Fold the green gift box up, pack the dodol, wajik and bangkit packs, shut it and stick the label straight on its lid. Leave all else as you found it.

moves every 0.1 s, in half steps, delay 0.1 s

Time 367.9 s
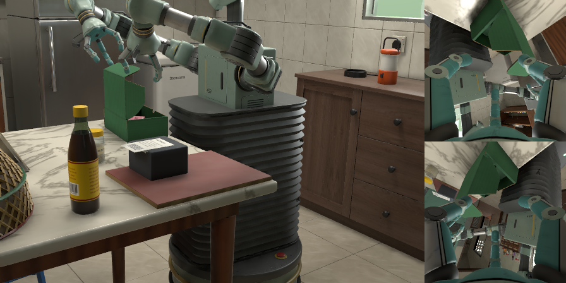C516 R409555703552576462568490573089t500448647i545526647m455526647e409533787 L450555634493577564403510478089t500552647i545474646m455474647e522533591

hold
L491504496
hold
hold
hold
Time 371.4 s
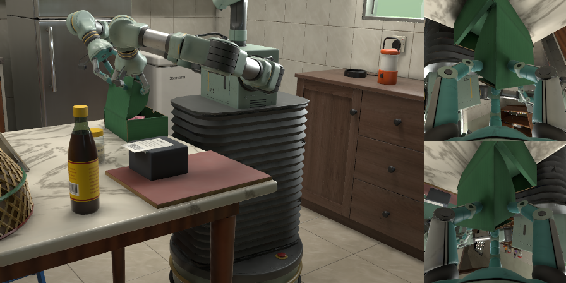C516 R420571685556576467565484574049t500467646i527516645m472515645e404541772 L440571649501576565403517482048t500532645i527484645m472485645e507540595

R533520520482502536500t500503500i498498500m503499500 L532520518478498534500t500499500i500501500m501500500
R532522518481500535500t500502500i500498500m502499500e508498551 L532522518478498534500t500501500m499500500e554498482
R529524518481500535500t500501500i501499500m500500501 L529524518478498534500i501500500m499500500
R528526516483502534500i501499500 L528526516478498534500i502500501
R528528516484502535500t500500501i501499500m499500500 L526528517478498534500m499500501
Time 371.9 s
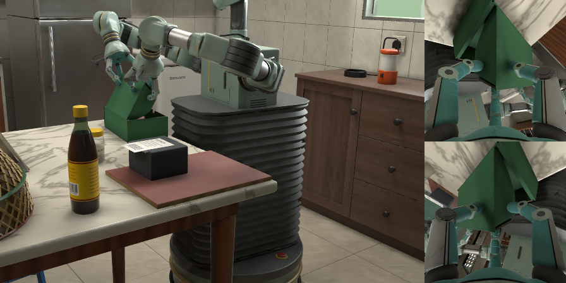C516 R426576689533583455566514574048t500467646i527516646m472516646e406540785 L447576653478583552403487480049t500533646i527484645m472485646e520540589

R525530515482502536500 L525530515478498534500t500501501m499499501
R524532513481502535500i501500500m499500500 L523530514478498534500i501500500
R522532513482504532500i501500501 L520532514480498533500t500502501i502499501m498499501
R520528509484504531500t500500499 L517528513482498529500t500501500
R513518506489502521500 L511520507488498519500m498499500
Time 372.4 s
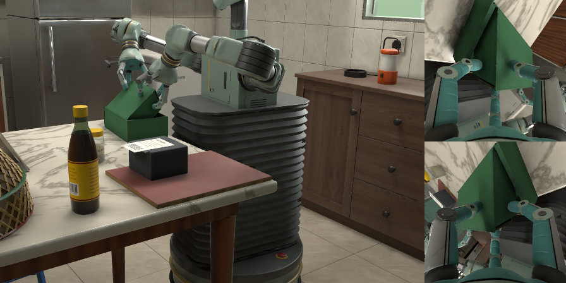C516 R431583692510581443560541569051t500467647i529517646m471517646e408541793 L452583656456581537410459484053t500534647i530483646m471483647e529542587

hold
L501500502
R502500499 L501498502500500500500
Lm501501500
R502500499501500502500 L503500501498500501500i499500499
R507504500507504512500 L508504505488496500500
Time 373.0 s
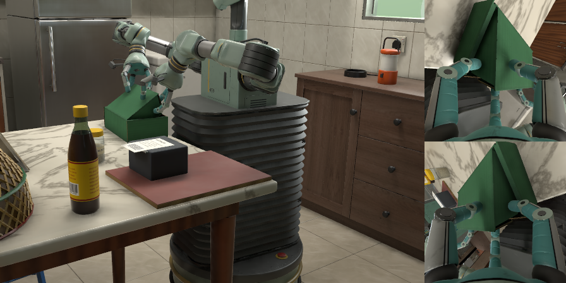C516 R432585693502579439557550566052t500466646i530517647m471517646e408542795 L453585656449579533414450485056t500535647i531482647m469482647e531543586

R514508503515508521500 L511508507476492498500
R518512503519512528500 L513510511466490497500
R519512505523512531500 L513510511462488495500
R516512504523514531500m500501500e514426415 L513510511462486495500m501501500
R514510503525514530500t500501500e521424406 L511510510461484493500m501500500
